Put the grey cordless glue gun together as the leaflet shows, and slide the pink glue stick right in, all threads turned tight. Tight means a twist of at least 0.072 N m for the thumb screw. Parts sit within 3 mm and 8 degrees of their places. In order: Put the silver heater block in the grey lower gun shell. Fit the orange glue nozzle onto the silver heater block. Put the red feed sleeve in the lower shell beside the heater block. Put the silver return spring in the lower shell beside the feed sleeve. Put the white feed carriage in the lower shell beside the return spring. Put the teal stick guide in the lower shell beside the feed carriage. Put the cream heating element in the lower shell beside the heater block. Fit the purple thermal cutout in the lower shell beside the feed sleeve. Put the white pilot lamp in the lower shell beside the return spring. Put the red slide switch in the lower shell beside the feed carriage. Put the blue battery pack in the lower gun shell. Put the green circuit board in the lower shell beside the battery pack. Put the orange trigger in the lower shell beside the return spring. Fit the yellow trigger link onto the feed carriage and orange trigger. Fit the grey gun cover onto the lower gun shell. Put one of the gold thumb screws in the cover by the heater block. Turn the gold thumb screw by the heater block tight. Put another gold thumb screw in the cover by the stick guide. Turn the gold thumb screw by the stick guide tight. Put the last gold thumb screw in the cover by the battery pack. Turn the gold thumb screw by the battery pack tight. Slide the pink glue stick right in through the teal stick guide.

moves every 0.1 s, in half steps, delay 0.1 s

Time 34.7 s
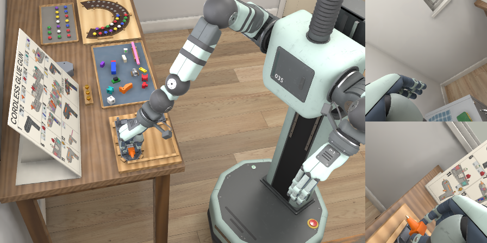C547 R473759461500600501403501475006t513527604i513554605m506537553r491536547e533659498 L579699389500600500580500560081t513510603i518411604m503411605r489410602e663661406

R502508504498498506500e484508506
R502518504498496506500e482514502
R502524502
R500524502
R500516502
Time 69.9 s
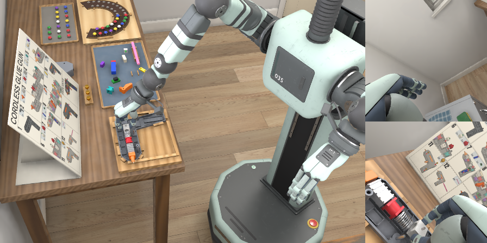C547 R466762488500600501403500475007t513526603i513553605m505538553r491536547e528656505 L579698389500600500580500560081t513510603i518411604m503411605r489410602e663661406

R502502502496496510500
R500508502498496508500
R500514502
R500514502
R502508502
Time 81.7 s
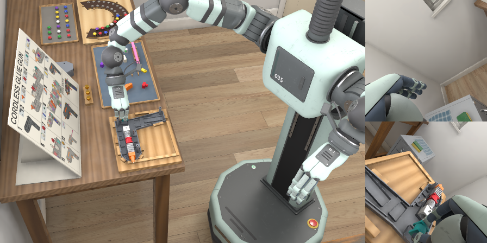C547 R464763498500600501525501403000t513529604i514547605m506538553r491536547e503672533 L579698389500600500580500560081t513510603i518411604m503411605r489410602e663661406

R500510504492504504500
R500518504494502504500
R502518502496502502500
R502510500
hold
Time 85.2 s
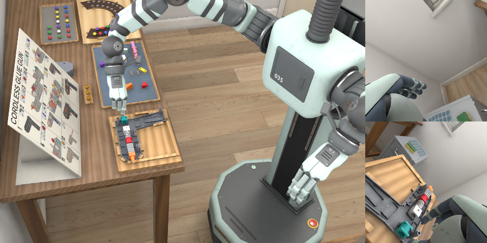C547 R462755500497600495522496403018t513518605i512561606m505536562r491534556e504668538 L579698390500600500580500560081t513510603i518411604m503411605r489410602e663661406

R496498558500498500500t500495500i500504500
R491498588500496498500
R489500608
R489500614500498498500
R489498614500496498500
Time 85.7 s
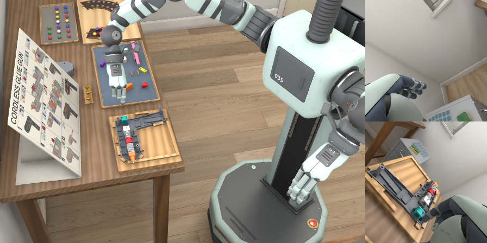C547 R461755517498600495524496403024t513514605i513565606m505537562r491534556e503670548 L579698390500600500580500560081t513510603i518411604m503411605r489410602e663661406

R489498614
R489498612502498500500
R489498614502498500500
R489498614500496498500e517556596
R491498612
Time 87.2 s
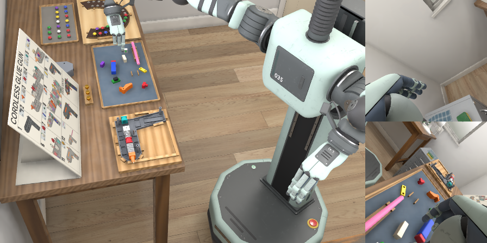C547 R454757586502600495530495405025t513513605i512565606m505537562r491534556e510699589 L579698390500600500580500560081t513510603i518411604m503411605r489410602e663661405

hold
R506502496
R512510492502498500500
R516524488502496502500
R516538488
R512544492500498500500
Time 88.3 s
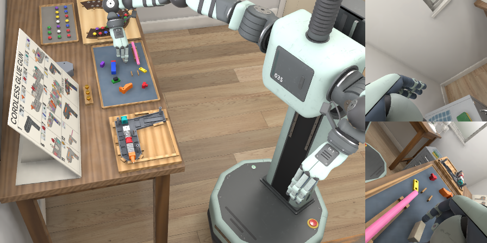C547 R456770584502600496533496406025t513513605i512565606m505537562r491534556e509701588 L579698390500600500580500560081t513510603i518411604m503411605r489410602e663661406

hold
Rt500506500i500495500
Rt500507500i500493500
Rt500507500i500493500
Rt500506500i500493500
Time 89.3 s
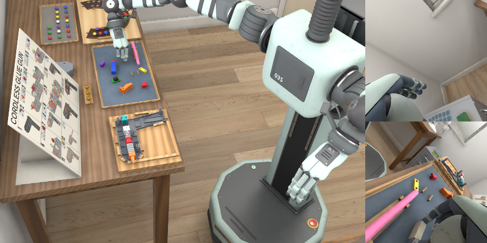C547 R456770584502600496533496406014t512520605i512557605m505537560r491534554e509701588 L579698390500600500580500560081t513510603i518411604m503411605r489410602e663661406

R504498500m500500497r500500498
Rt501518495r500500498
Rm500500497r500500498
hold
R502492500m500500498r500501498
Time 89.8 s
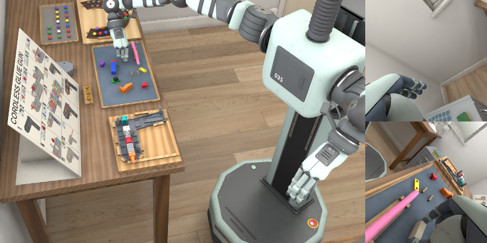C547 R456770584502600496533496406014t513520605i512557605m505537556r491534551e509701589 L579698390500600500580500560081t513510603i518411604m503411605r489410602e663661406

R502484500m500500498r500501498
R502466500
R504444498m500501498r500501498
R504438482
R506452458500502500500
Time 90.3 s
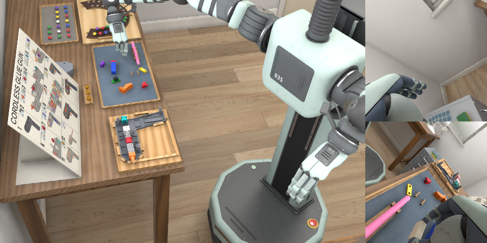C547 R456762583501600496532496406014t513520605i512557605m505537553r491535548e510699589 L579698390500600500580500560081t513510603i518411604m503411605r489410602e663661406

R508474430
R511490404500504500500
R513496388
R515496382498504500500e473432424
R515498384498504500500e479430416
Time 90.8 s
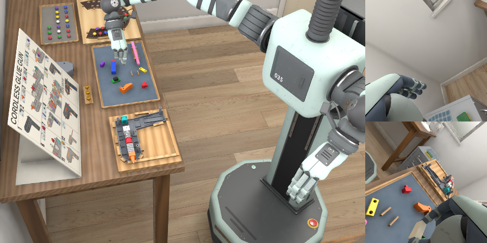C547 R458757561501600497530496405014t513520605i512557605m505538553r491535547e506689582 L579698390500600500580500560081t513510603i518411604m503411605r489410602e663661406

R515498388498506500500
R513498386
R513498384500504500500
R513500386500504500500
R513500386500504500500
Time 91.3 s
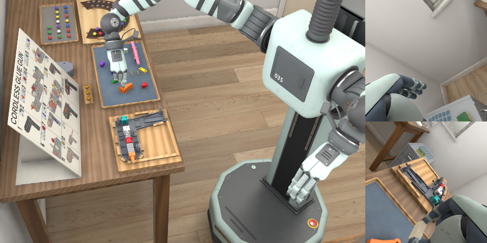C547 R460757532501600496526496403014t513520605i512557605m505538553r491535547e502674560 L579698390500600500580500560081t513510603i518411604m503411605r489410602e663661406

R513498388500504500500
R513498386498504500500
R513498384498504502500
R513498386500506502500
R513498386500506500500
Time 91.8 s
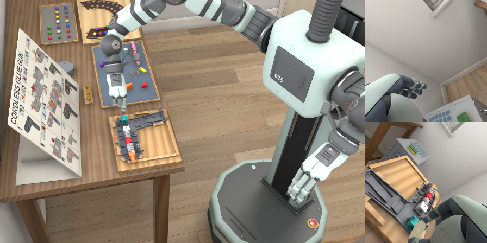C547 R463757502501600496522496403014t513520605i512557605m505538553r491535547e503670542 L579698390500600500580500560081t513510603i518411604m503411605r489410602e663661406

R513498388
R511502390498504500500
R511508394
R511512414498504500500
R506508444
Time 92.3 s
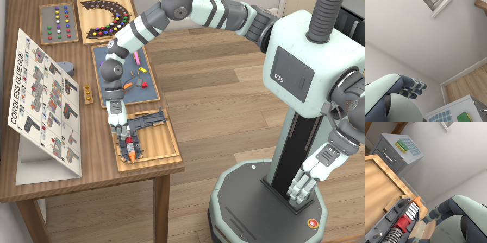C547 R465758473501600496519496402014t513520605i512557605m505538553r491535547e505672526 L579698389500600500580500560081t513510603i518411604m503411605r489410602e663661406

R504504474500502502500
hold
hold
hold
hold
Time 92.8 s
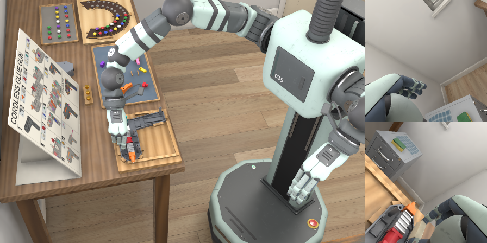C547 R466759468500600496517496402014t513520605i512557605m505538553r491535547e506674522 L579698390500600500580500560081t513510603i518411604m503411605r489410602e663661406

hold
hold
R500500504
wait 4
R502500502500498498500
R504508502500496498500
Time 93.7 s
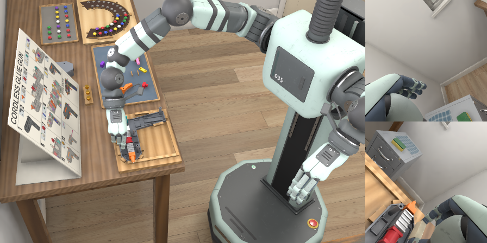C547 R465760468500600496517496402014t513520605i512557605m505538553r491535547e505675522 L579698389500600500580500560081t513510603i518411604m503411605r489410602e663661406

R504516504502496498500
R504522502
R502524502
R502524502
R502518502
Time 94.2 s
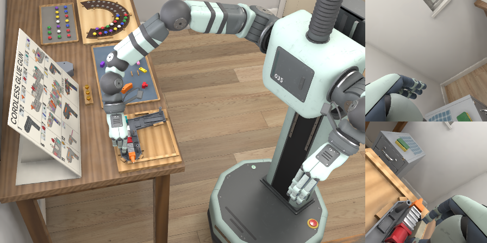C547 R466765468502600497520497402014t513520605i512557605m505538553r491535547e504679521 L579698389500600500580500560081t513510603i518411604m503411605r489410602e663661406

R502512502
R502510502
hold
hold
hold
R502508504t502527490i504475491r500501500
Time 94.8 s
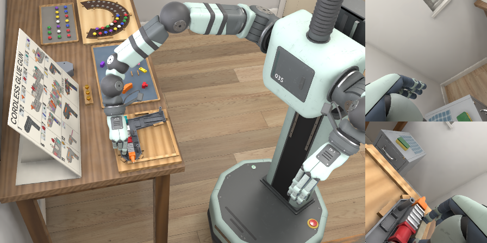C547 R466767468501600497520497402015t512520605i512557605m505538553r491535547e504681521 L580698390500600500580500560081t513510603i518411604m503411605r489410602e663661406

R502514504t503532487i505471488
R502518504500500498500t504533486i504470486
R504520502t504534485i502467484
R504526502
R502530504t504532487i505469486
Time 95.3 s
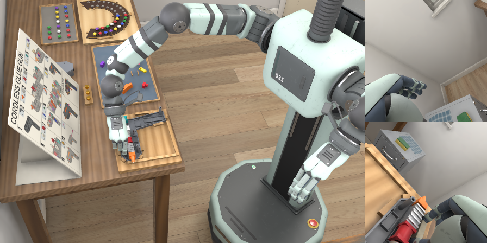C547 R466767468501600496520496402014t512521604i514557605m505538553r491536547e503682521 L580698390500600500580500560081t513510603i518411604m503411605r489410602e663661406

R498502500500500500500t504530488i504471487
R500500502502500498500t504529489i504472488
hold
hold
hold
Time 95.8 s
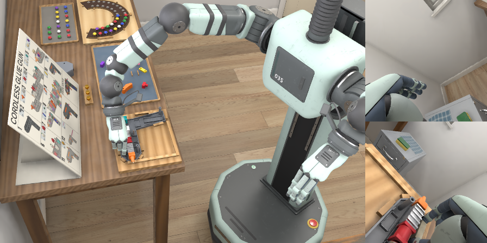C547 R466767468502600497520497402014t512521604i513557605m505538553r491536547e503681521 L579699389500600500580500560081t513510603i518411604m503411605r489410602e663661406

hold
R504502504t503528490i504473489
R504500504t502521494i503480493
Rt501507499i501493499
Rt500499500i499500500
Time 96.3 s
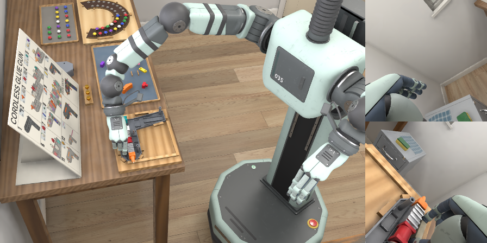C547 R466767468502600497520496402014t512520604i514557605m505538553r491536547e504681521 L579698389500600500580500560081t513510603i518411604m503411605r489410602e663661406

Ri499500500
Ri499500500
Rt500499500i500500499
Rt501497500i501502500
Rt501494500i501505500m500499503r500499502
Rt501495500i500505500m500500505r500499504
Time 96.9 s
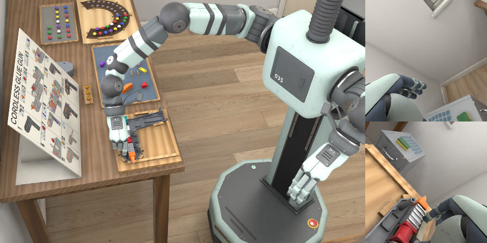C547 R466767468502600497520497402019t512517604i513560605m505538553r491536547e504681521 L579698389500600500580500560081t513510603i518411604m503411605r489410602e663661406

Rt501499500i500505500m500500505r500499504
R502498500t500501500i499505500m500500505r500499505
R502490500m500500504
R502478500t500501500i499505500m500499504r500499503
R500460502500502500500
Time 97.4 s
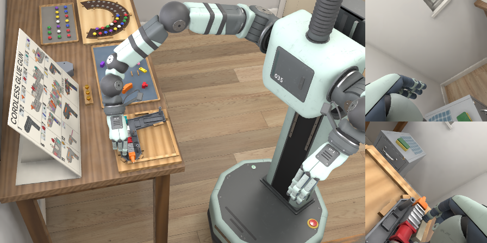C547 R466766468502600497520496402023t512515604i513564605m505537560r491534554e504680521 L579698390500600500580500560081t513510603i518411604m503411605r489410602e663661406

R500448508500508500500t500502500i500499500
R498456524502524502500t500503500i500495500r500500501
R494474542502542506500
R490488556502556508500t500501500i500499500
R488496564502564508500t500509499i501492499m500500499r500500499
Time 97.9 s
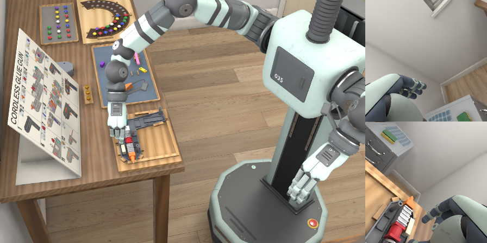C547 R465757474499600497498497400019t513518604i512563605m505536562r491534556e508668523 L579698389500600500580500560081t513510603i518411604m503411605r489410602e663661406

R488500568502568510500t500501500i500498500m500501500r501500500
R488500568500568510500t501504499i501494499
R488498566500566510500t500496500i500501500m500500501
R488498566498566510500
R488500566496566512500r499500500
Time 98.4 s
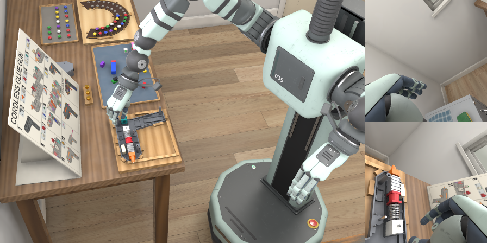C547 R461757491490599501442495419014t513521604i513558605m505537562r492534555e516655525 L579698390500600500580500560081t513510603i518411604m503411605r489410602e663661406

R488500566494568512500
R488500566494568512500
R490500566492568512500
R490500564490566512500
R488500566490566514500
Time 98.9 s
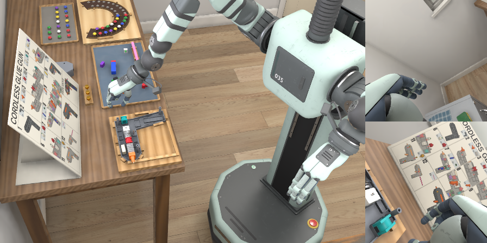C547 R458757508481598504407483467017t513518604i513560605m505536563r491534555e521651521 L579698389500600500580500560081t513510603i518411604m503411605r489410602e663661406

R488500568488568514500
R488500566486568514500
R488500568486566514500
R486500568486566514500
R486500568484566516500
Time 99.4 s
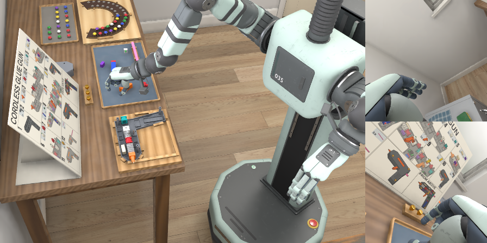C547 R454757525472596507408471527017t513518604i513560605m505536563r491534555e521656514 L579699389500600500580500560081t513510603i518411604m503411605r489410602e663661406

R488502566482566516500
R488500566480564516500
R488500568480564518500
R488500568480564518500
R488500568478564518500
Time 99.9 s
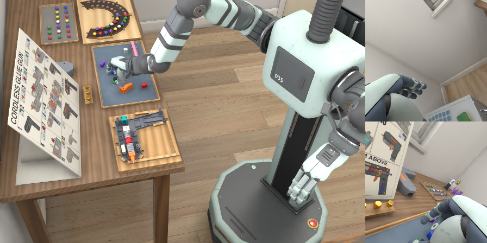C547 R450757542463592510444469577017t513518604i513560605m505536563r491534555e516662514 L579698389500600500580500560081t513510603i518411604m503411605r489410602e663661406

R488500568476562518500
R488500568476560518500
R488500568474562518500
R488500566474560518500
R490508564474556518500
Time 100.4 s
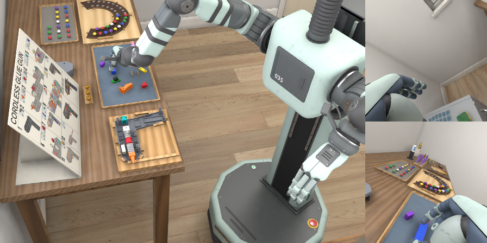C547 R447757559455588513499485599017t513518604i513560605m505536563r491534555e509666524 L579698389500600500580500560081t513510603i518411604m503411605r489410602e663661406

R490514560474552518500
R494514542482536512500
R498508524490520508500
R500504510496508504500
hold
